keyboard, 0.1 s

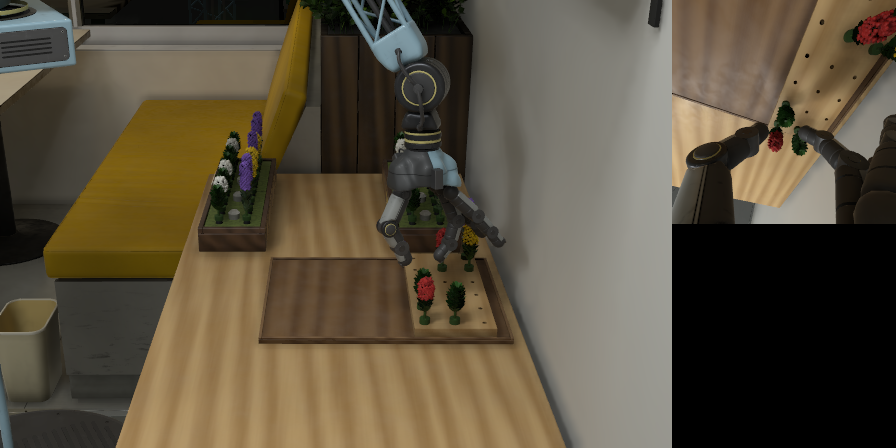R 147 648 1399, 3 99 -13, 95 1 32, 40, tips 0 -33 176, 30 125 157, 0 30 178, -30 124 157. Base. Camera 780, 0 39 92, 100 0 0

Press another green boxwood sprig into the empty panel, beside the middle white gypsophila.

-
